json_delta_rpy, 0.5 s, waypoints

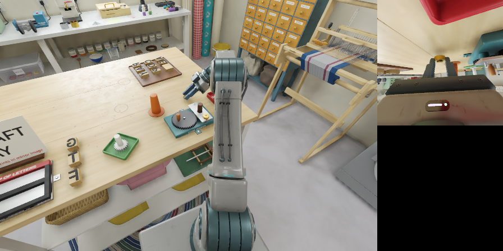R 651 -144 29, 10 73 -67, -99 14 1, 26. Base. Head -23 47. Camera -18 119 568, 63 -26 -73, -38 -92 0

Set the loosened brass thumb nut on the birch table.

{"arm": {"position": {"x": 19.9, "y": 12.1, "z": 12.9}, "rotation": {"roll": -30.6, "pitch": 4.2, "yaw": -3.0}, "grip": 0.00}, "head": {"pan": 0.1, "tilt": -0.1}}
